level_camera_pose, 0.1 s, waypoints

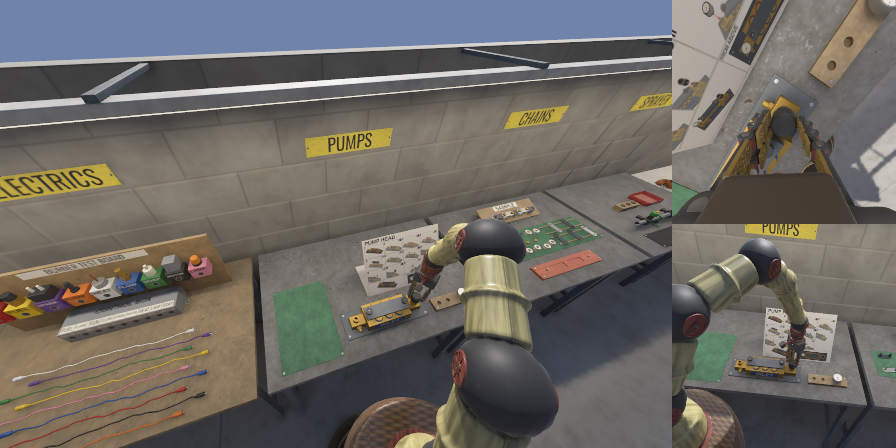R 373 950 518, 0 100 0, 79 0 -61, 40. Base. Camera 1058, 0 69 72, 100 0 0
R593738379500600500579500439040 B500500500

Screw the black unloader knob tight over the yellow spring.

R593737379500600500537500407032
